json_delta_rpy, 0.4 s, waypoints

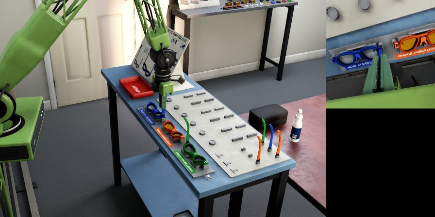R 686 130 925, 1 1 -100, 28 -96 0, 4. Base. Camera 471 -1256 1705, 14 86 -49, 99 -15 1

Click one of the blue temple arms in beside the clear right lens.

{"arm": {"position": {"x": 0.0, "y": 0.0, "z": -0.1}, "rotation": {"roll": -0.1, "pitch": 0.0, "yaw": 0.0}, "grip": 0.19}, "base": {"forward": 0.0, "left": 0.1, "turn_left": 0.0}}
